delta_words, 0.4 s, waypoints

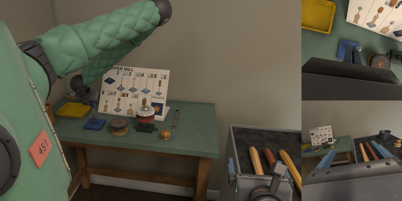R 273 432 520, 22 7 97, 97 -8 -21, 110. L -319 595 1214, 11 82 56, 98 0 -18, 4. Base. Camera 721, 0 42 91, 100 1 0

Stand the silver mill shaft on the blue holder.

R right 0 tipaway 0 L down 9 close 4
